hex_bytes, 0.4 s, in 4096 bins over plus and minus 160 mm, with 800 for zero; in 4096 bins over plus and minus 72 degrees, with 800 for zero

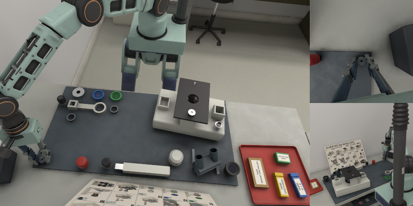R -374 733 238, 4 98 -20, -98 0 -20, 26. Base. Camera 767, 4 83 56, 100 -5 0

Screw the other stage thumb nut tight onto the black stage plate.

8077F97BD8037FF7F9DB5800800800
